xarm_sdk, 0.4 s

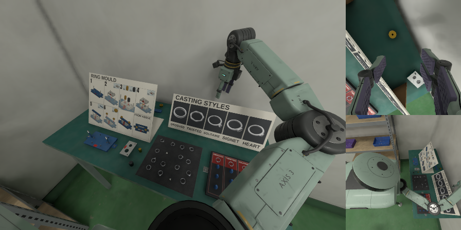R 836 -27 1006, 18 0 -98, 87 -47 15, 59. Base. Head 20 42. Camera 235 28 1336, 70 25 -67, 34 -94 0
arm.set_servo_cartesian([836.0, -27.0, 1006.2, 171.2, -4.9, 62.6])
arm.set_gripper_position(419)
base.move(0.0, 0.0, 0.0)
head.move(20.0, 41.9)

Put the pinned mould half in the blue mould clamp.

arm.set_servo_cartesian([847.3, -94.5, 958.4, 174.9, -1.3, 78.8])
base.move(-0.1, -0.1, 0.0)
head.move(19.8, 41.8)
